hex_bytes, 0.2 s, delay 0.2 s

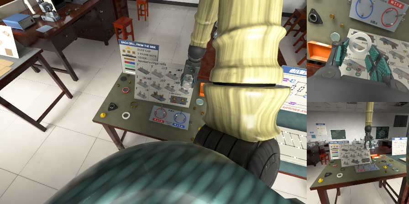R 215 617 606, 0 100 0, -96 0 28, 54. Base. Head -38 54. Camera 832, 0 81 59, 100 0 0

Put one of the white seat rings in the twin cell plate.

9967D89A880080080097A800800800800800
